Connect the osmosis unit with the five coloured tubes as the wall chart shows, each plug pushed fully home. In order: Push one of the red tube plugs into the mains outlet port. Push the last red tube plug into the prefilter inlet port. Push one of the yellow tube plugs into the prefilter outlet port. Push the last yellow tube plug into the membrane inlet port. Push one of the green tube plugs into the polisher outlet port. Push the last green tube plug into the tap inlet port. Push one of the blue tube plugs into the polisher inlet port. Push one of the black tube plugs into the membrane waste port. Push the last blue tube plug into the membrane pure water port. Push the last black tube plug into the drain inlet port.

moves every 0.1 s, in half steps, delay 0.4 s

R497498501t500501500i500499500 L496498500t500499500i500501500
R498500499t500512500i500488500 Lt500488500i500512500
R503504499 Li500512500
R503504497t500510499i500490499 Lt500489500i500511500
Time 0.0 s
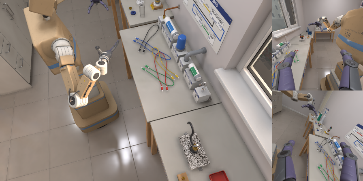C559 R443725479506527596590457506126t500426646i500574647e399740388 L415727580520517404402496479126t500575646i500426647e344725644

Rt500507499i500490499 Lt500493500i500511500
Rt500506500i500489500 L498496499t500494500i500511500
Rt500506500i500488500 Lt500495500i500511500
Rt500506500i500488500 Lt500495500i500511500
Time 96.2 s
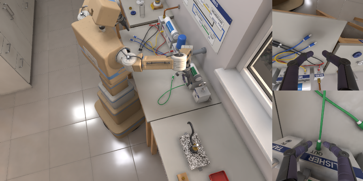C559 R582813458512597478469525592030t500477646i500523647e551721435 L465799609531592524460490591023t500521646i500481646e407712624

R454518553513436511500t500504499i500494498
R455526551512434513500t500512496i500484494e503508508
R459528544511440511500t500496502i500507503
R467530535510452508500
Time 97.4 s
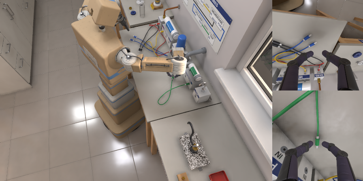C559 R560820480504600507404501529024t500479646i500520647e550722429 L465799609531592524460490591023t500521646i500481646e407712624

R500496500
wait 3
R501510503500502500500
R502524505
R502530505497502501500
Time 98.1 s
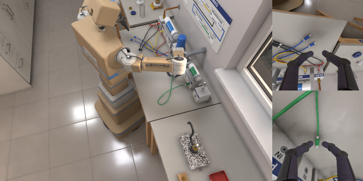C559 R560820480504600507404501529024t500479646i500520647e550722429 L465799609531592524460490591023t500521646i500481646e407712624

R501526503
R498522499
R498516499
R498508499
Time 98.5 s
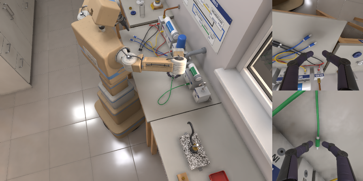C559 R561824481503600506405501530024t500479646i500520647e551725432 L465799609531592524460490591023t500521646i500481646e407712624

R498508499
Rt500505500i500496500
hold
hold
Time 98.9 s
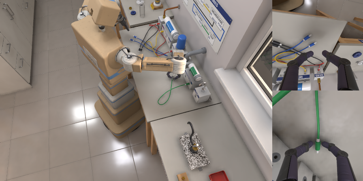C559 R561827481503600506405501531024t500479646i500520646e551727433 L465799609531592524460490591023t500521646i500481646e407712624

Rt500505500i500496501
hold
Rt500505500i500496501
Rt500505500i500496500
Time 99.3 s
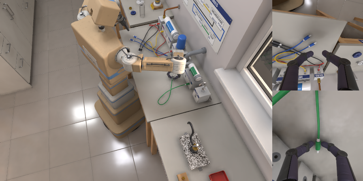C559 R561827481504600506405502531019t500482646i500517646e551727433 L465799609531592524460490591023t500521646i500481646e407712624

Rt500502500i500496500
Rt500507497i500490496
Rt500520490i500471484
Rt500532480i500457469
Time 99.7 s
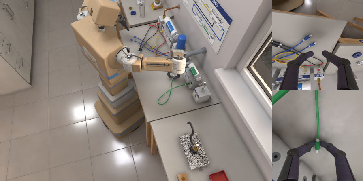C559 R561827482504600506405502531013t500485646i500514646e551727434 L465799609531592524460490591023t500521646i500481646e407712624

Rt500534478i500455465
hold
hold
R497490492t500532480
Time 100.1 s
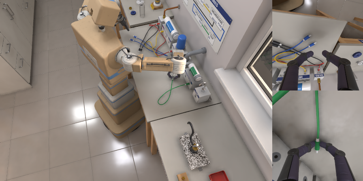C559 R561827482504600506405502531008t500487645i500511645e551727434 L465799609531592524460490591023t500521646i500481646e407712624

R498472484501502498500
R504446474504512489500
R506430457505524481500e488464442 Le503502499
R511426431506538472500
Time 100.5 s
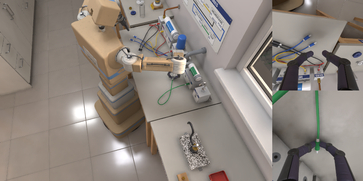C559 R561827481503600506405501531007t500488644i500511645e551727433 L465799609531592524460490591023t500521646i500481646e407712624

R516432408508550469500
R523454389506554472500
R528476376502556479500
R531496375494558493500
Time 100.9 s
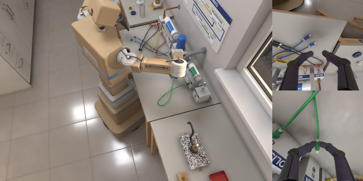C559 R563814472518598508412513547007t500488644i500511645e548720419 L465799609531592524460490591023t500521646i500481646e407712624

R534506378488558504500
R540518391481554510500
R543528409475552514500e530492546
R548536452475542514500e551486584
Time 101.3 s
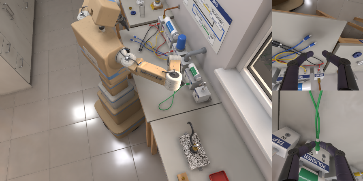C559 R569808446534594498441522578007t500488644i500511645e537723399 L465798609531592524460490591023t500521646i500481646e407712624

R551538490481530510500
R542526508490516505500
R529510509
R516500504
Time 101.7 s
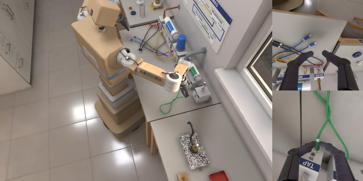C559 R578814427519595474471530591007t500488644i500511645e542722406 L465799609531592524460490591023t500521646i500481646e407712624

R507498503
hold
hold
hold
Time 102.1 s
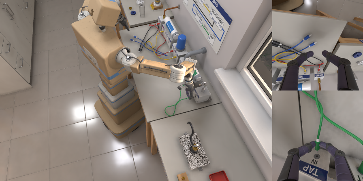C559 R585819428515594469477534591007t500488644i500511645e547723416 L465799609531592524460490591023t500521646i500481646e407712624

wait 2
R504496500498498499500
R508494501497494501500
R510496502
R512496502
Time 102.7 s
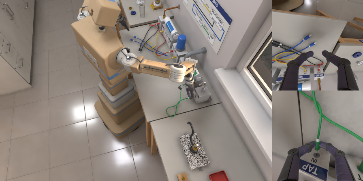C559 R586819428515594469477534591007t500488644i500511645e547723417 L465799609531592524460490591023t500521646i500481646e407712624

R509496504
R506496502
hold
hold
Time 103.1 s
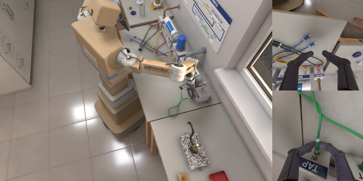C559 R589818429515594468474535590007t500488644i500511645e548723419 L465799609531592524460490591023t500521646i500481646e407712624

R506498502501502498500
R511498504501504496500
R516496508
R520496510
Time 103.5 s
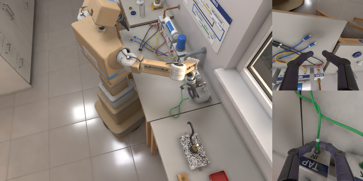C559 R589818429515594468474535590007t500488644i500511645e548724419 L465799609531592524460490591023t500521646i500481646e407712624

R518496509
R520496510
R522496509
R522496509
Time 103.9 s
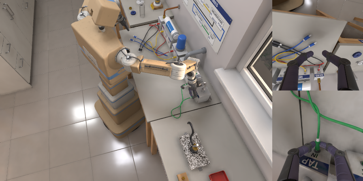C559 R591818429515594468476535591007t500488644i500511645e549724422 L465799609531592524460490591023t500521646i500481646e407712624

R516498508
hold
hold
hold
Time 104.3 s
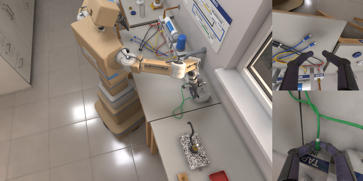C559 R592818430514594468476535591007t500488644i500512645e549724423 L465799609531592524460490591023t500521646i500481646e407712624

R509496505
R503498503
R498498499
R494498498
R494498498
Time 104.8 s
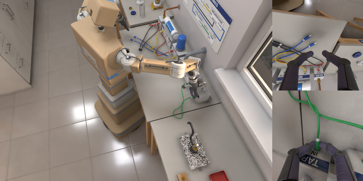C559 R592818430514593467476535590007t500488644i500511645e549724423 L465799609531592524460490591023t500521646i500481646e407712624

R494498498
hold
R494498500
hold
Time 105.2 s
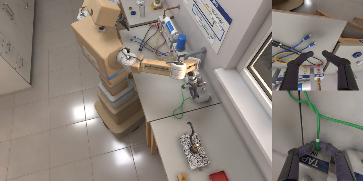C559 R592818430516594468476535591007t500488644i500511645e549724421 L465799609531592524460490591023t500521646i500481646e407712624

hold
R494498498t500518491i500474486 L490498486
R496498499t500499500i500499500 L484500470497500501500
Rt500498500i500502500 L477500453495500502500
R496496499t500496500i500504500 L475502443490500503500
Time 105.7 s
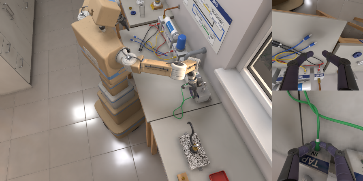C559 R592818430516594469476534591007t500488644i500511645e548724421 L465799609531592524460490591023t500521646i500481646e407712624

R491484496t500493500i500508500 L475502441490502505500e528484489
R481468499502498501500t500491501i500509501 L477502444492502505500e533474487
R469452509506494496500t500494501i500508501 L485502449492504503500e544438468
R457444524511488494500i500504501 L487500472497500501500e547404450
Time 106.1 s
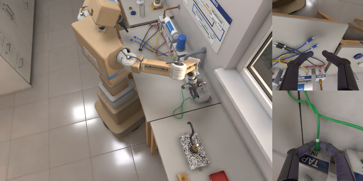C559 R592818430516594469476534591012t500485645i500514645e548724421 L462799602530593521460492591023t500521646i500481646e411711623

R446442552520478488500 L490496494e529426458
R438450577527470485500t500503500i500497500 Le503474486
R434460599528466483500t500507498i500489497
R435470608525466484500t500502500i500497500
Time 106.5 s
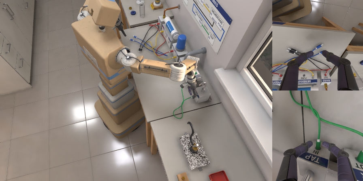C559 R587811431519594472474532591029t500477646i500523646e545720412 L458800590528595516462496592024t500521646i500481646e421698615

R438480611521466489500t500509497i500485495 L499498502
R438486611515466493500t500498501i500503501e524482550
R436492611512466496500i500504502e529476569
R436494611509468499500t500495502i500508503
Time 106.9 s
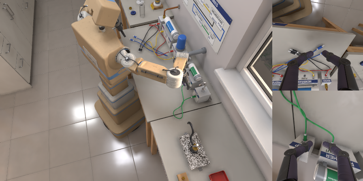C559 R575802449534594495457520588020t500481645i500518645e541719405 L457800590527595516461495592024t500521646i500481646e421695614

R442496602507472505500
R448498591504474506500
R459498572502478505500
R467498558502482505500
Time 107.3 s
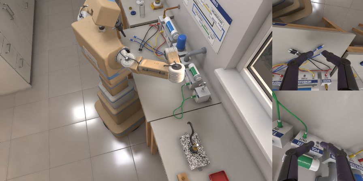C559 R563800473538591514437515576021t500480645i500518646e547715419 L457800591527595516461495592024t500521646i500481646e421695614

R476498540
R482498525
R491496514500498500500
hold
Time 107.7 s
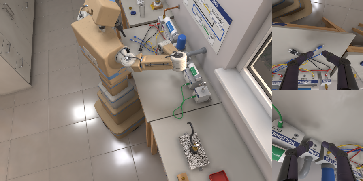C559 R554800490533592521425512565024t500479646i500520647e550714431 L457800591527595516461496592024t500521646i500481646e421695614

hold
hold
hold
hold
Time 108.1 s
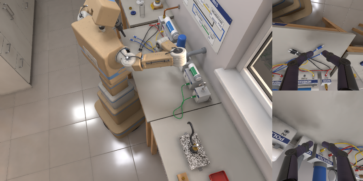C559 R551800497531592523422510562024t500479646i500520647e550713438 L457800591527595516461496592024t500521646i500481646e421695614

R496498499 L496500499e504494495
Le504492495
L498498499
hold
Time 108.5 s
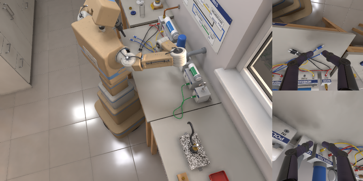C559 R551800497531592523422510562024t500479646i500520647e550713438 L457800591527595516461496592024t500521646i500481646e421695614

hold
B500501500
B503506502
B509517505
B515530508
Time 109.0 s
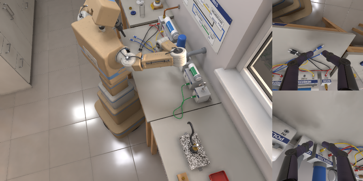C559 R551800497531592523422510562024t500479646i500520647e550713438 L457800591527595516461496592024t500521646i500481646e422693613

B520541510
B523549512
B525553514
B527555515
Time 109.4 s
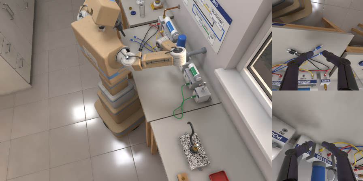C559 R550800502530592524421510561024t500479646i500520647e550713448 L455800595527595517460495592024t500521646i500481646e418694621

B527554514
B525551513
B520543511
B516534509
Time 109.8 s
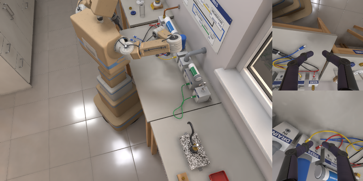C559 R544800531529592525419510558024t500479646i500520647e546713476 L446800621527595517457496590024t500521646i500481646e408693644

B511523506
B505510503
hold
hold
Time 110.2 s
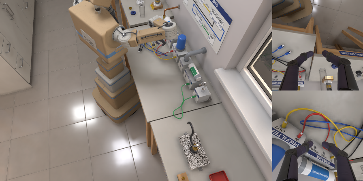C559 R538800558529592525417511555024t500479646i500520647e542713501 L436800644526595518454496589024t500521646i500481646e399693664

hold
hold
hold
hold
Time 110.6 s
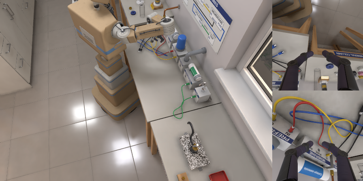C559 R537800563528592526417510554024t500479646i500520647e542713504 L434800647526595519453495588024t500521646i500481646e398693666

hold
R485498505500496500500
R468500516499490497500
R449502528498476495500
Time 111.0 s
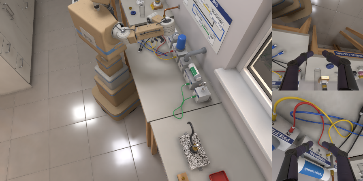C559 R537800563528592526417510554024t500479646i500520647e542713504 L434800648526595518453496588024t500521646i500481646e397693666

R434504537496460494500
R419506544492446493500
R408508550491438490500
R405512553488434491500e465502598
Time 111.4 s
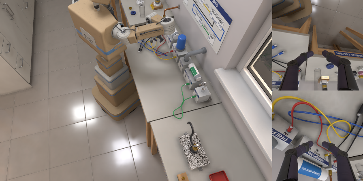C559 R532800565528592527414512549024t500479646i500520647e541713511 L434800648526595519453495588024t500521646i500481646e397693666

R404516555486434492500
R407518552482436495500
R410522551479436498500
R412528550478434502500
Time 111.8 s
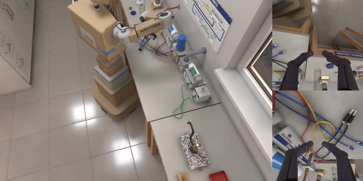C559 R515803576522592531402519510024t500479646i500520647e536714530 L434800648526595519453495588024t500521646i500481646e397693666

R418530548477438504500
R425532546478440507500
R434534539479446509500
R448532529484456509500
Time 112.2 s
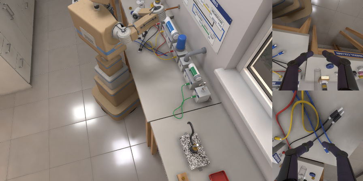C559 R495808588510596525410520460024t500479646i500520647e526717548 L434800648526595519453496588024t500521646i500481646e397693666

R462526522491468507500e463516531
R477518510496484505500e476506519
R488510504e487508512
R496504500
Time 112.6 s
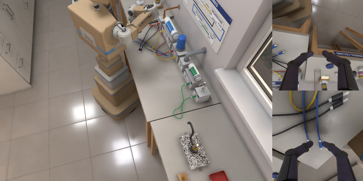C559 R479816598498600509434505425024t500479646i500520647e515723560 L434800648526595519453496588024t500521646i500481646e397693666

hold
hold
hold
hold
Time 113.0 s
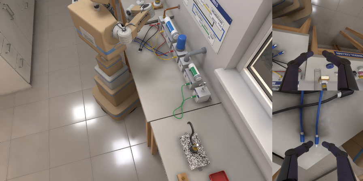C559 R475820600494600505442501418024t500479646i500520647e511724562 L434800648526595519453496588024t500521646i500481646e397693666

hold
R501498496
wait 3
R503510497
R505522498499500497500
R503528499
R501528498
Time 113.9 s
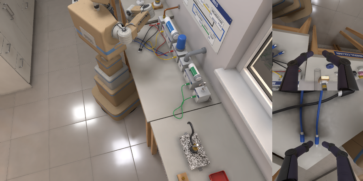C559 R475820600494600505442501418024t500479646i500520647e511724562 L434800648526595518453496588024t500521646i500481646e397693666

R501522498
R501516498
R499510497
R500508496t500504500i500496500
